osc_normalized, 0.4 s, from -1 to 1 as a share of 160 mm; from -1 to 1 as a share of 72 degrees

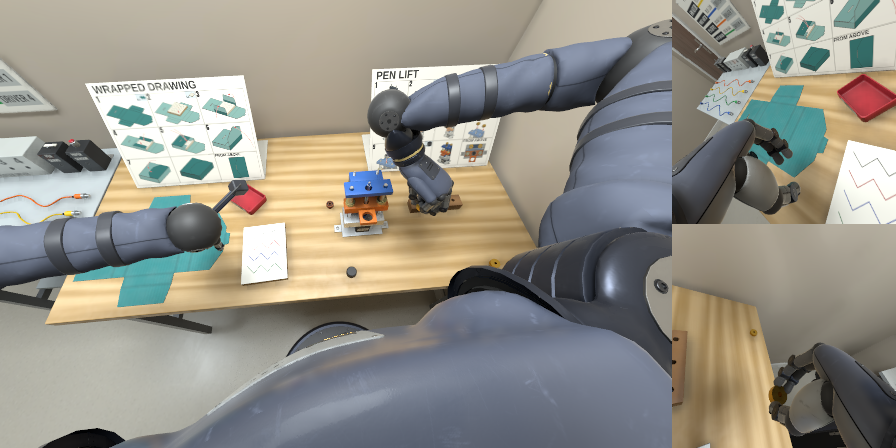R 322 -315 196, -5 -4 -100, -82 -57 7, 17, tips 16 29 124, 24 62 125, 7 60 125, -10 42 57, -22 42 51. L 441 160 132, 0 0 -100, -80 -60 0, 30, tips 15 -24 124, 24 -70 125, 6 -69 125, -10 -40 67, -21 -39 60. Base. Head -21 61. Camera 112 -24 642, 46 -18 -87, -36 -93 0

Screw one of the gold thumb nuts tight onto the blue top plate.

[0.269, 0.121, 0.147, 0.004, 0.001, 0.342, 0.96, 0.000, 0.000, 0.000, 0.000, 0.000, 0.000, 0.000, 0.000, 0.000, 0.000, 0.000, 0.000, 0.000, 0.000, 0.000, 0.000, 0.000, 0.000, 0.000, 0.000, 0.000, 0.36, 0.000, 0.000, 0.000, 0.000, 0.000, 0.000, 0.000, 0.000, 0.000, 0.000, 0.000, 0.000, 0.000, 0.000, 0.000, 0.000, 0.000, 0.000, 0.000, 0.000]
